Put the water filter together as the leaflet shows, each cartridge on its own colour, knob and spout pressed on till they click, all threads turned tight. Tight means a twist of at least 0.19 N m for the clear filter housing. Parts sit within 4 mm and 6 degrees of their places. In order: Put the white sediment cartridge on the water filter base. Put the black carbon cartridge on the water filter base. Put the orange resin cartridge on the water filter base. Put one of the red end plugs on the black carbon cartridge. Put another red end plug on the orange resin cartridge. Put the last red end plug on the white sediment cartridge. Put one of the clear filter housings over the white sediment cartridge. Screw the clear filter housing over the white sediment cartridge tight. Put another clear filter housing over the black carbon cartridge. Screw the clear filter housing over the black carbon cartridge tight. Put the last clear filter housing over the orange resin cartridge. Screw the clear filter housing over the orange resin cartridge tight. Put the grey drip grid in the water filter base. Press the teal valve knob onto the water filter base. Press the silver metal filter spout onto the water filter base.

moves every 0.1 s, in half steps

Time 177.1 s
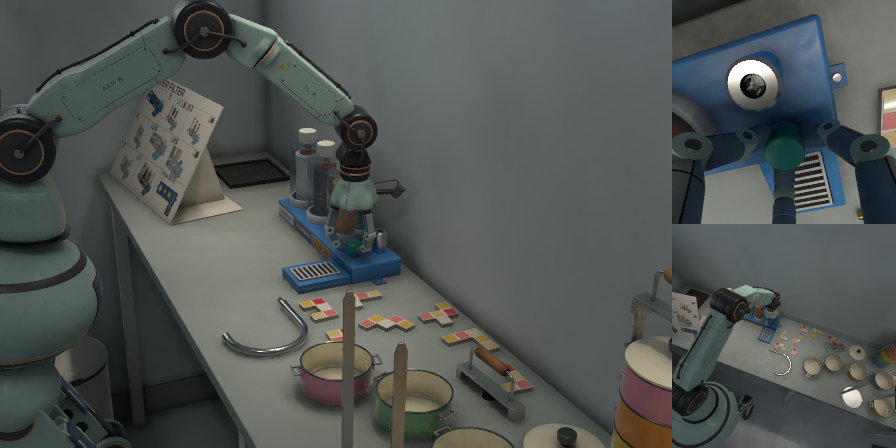C523 R509676647499600501463501407024t500480644i517511645m484510644e441562630

R499496498
R499494498
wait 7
R499496498
R499494498
hold
R499494498
hold
hold
Rt500519491i476486485m523486485
R499496498t500501500i499500500m501500500
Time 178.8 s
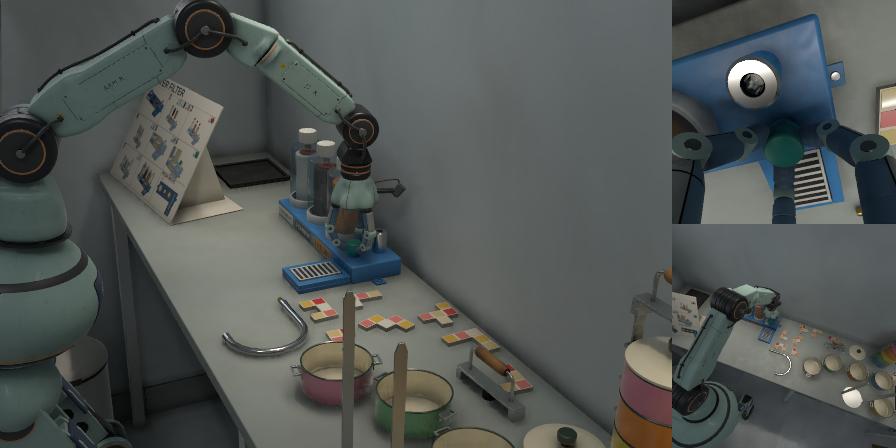C523 R509675647498600501463500407025t500479645i518510645m483510645e441562630

R500498500t500498500i501501500m499501500
Rt500497500i503502500m497502500
R500494500t500495500i505503500m494503500
R499484498t500498500i502501500m497502500
R499466498t500501500
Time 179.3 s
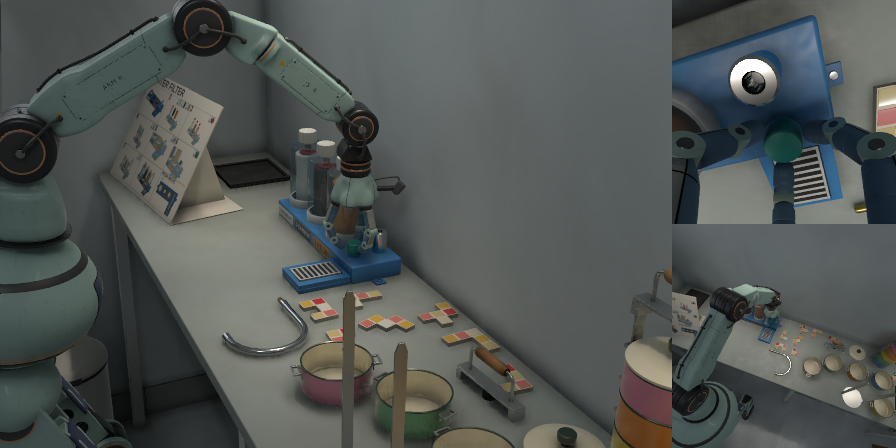C523 R509674647498600501463500407036t500474646i522513646m478512646e440561630

R498452494500502500500t500501501m500500501
R493456479503510495500t500500501
R486472462505518488500i500500501
R477480447505522484500
R466486439505526482500
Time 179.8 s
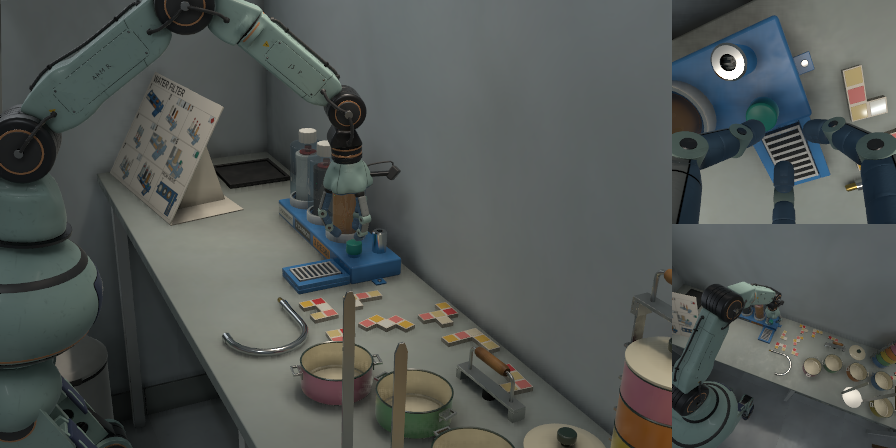C523 R506664639506600504453506412036t500474647i523513647m478513647e433549625

R457494430503528482500
R447502420501530485500m499500500
R447508418501532491500
R448512416500532500500
R446516416501532508500
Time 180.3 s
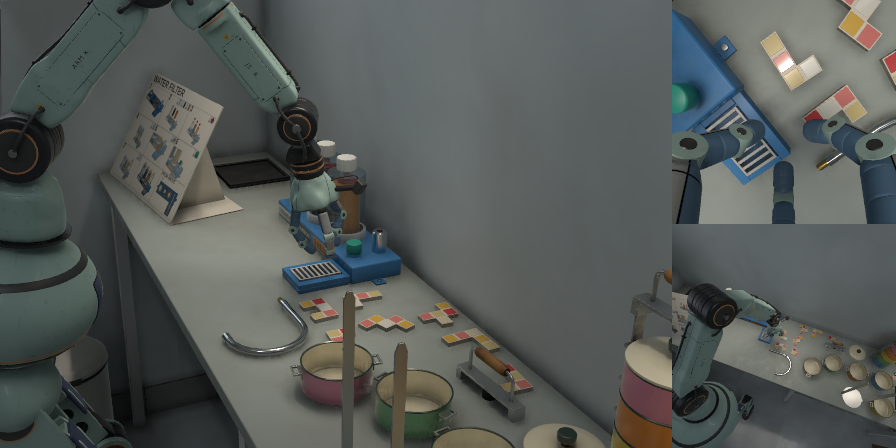C523 R495664620518598502433514428037t500474647i523513647m477513647e423538616

R447520420500530515500
R452522427502528520500
R459524437503528522500
R470526453502524518500
R479524467500518513500
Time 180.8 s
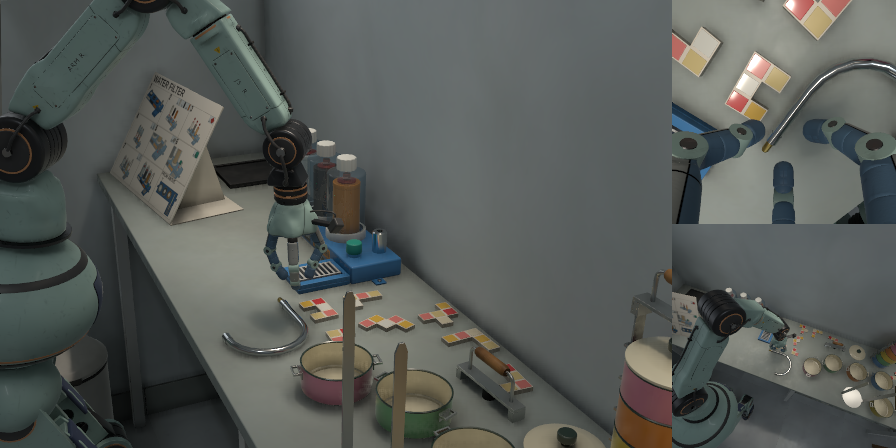C523 R481671599502600501413502451037t500474647i523513647m477513647e425540608

R490514482498510507500
R496504493
hold
R500500500
R501504502
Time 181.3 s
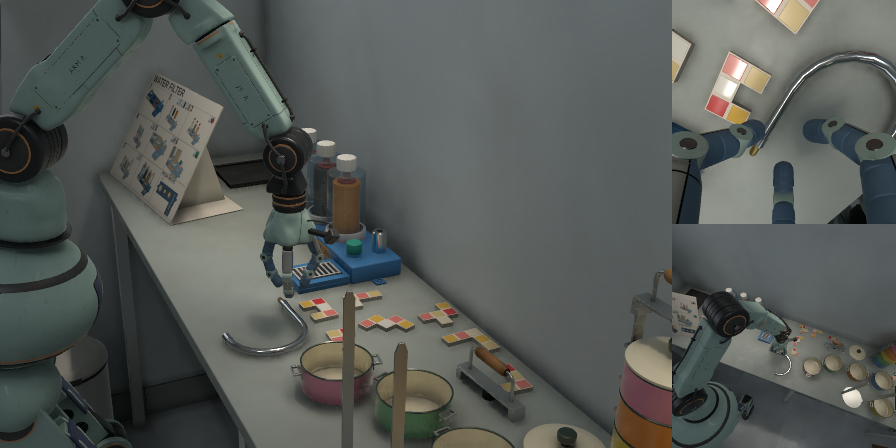C523 R479672597499600500411499455037t500474647i523513647m477513647e427541607

R501522502
R498544501500498500500
R500556500
R500558500t500505500i495497500m504498500
R501550502
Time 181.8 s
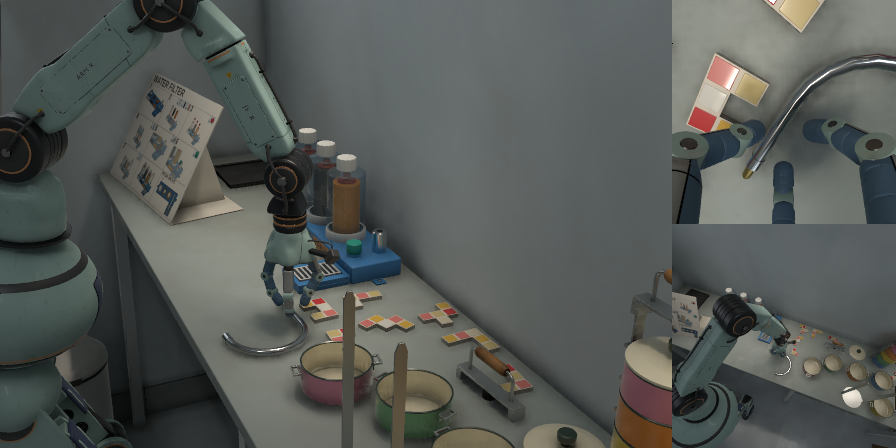C523 R479682597499600500411499454036t500474647i522513647m477513647e433548606

R501536502t500505500i495497500m504498500
R500520500t500505500i495497499m505498500
Rt500505500i495497500m504498500
Rt500505500m504498500
Rt500499500i496497500m504498500
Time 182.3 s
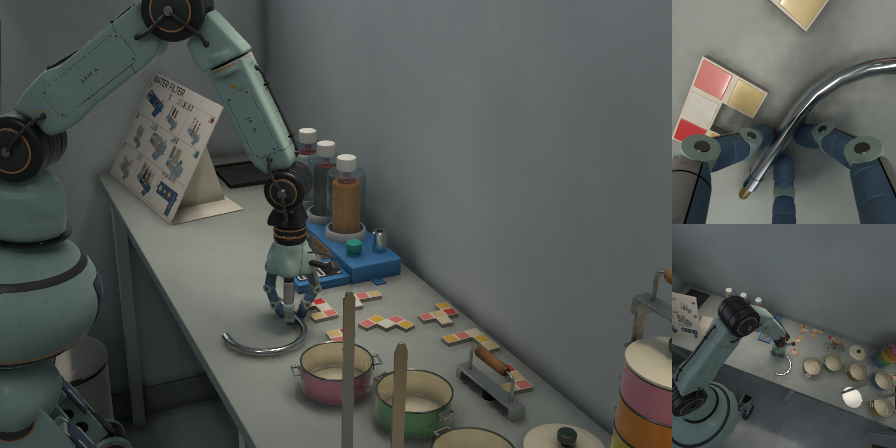C523 R480688597499600500411500454021t500482647i515510647m483510647e435550606

Rt500499500i495496500m500499500
R498508501m499500500
Ri495497500
Ri495496500
hold
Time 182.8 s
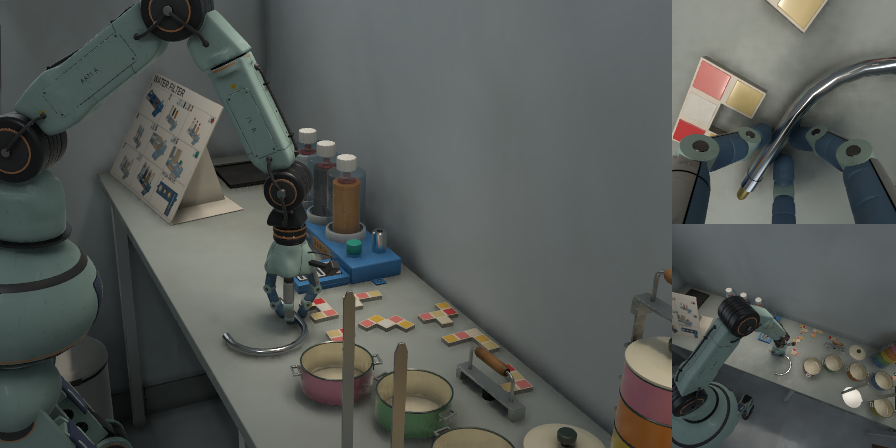C523 R479688597500600500411500454018t500480647i510507647m483509647e435550606

Ri495496500
Ri495496499
Ri495496499
Rt500508497i492494495m508496497
Rt500518491i481487485m520489488
Rt500526485i472482475m529484479
